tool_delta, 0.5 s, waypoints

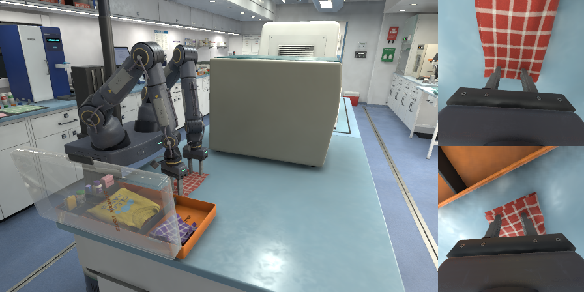R -169 564 1003, 4 100 -1, -76 4 65, 43. L -100 564 1184, 3 100 -2, -93 4 38, 43. Base. Camera 579, 1 34 94, 100 -2 0

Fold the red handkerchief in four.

R500493501500500500513 L500492501500500500513 B500500500
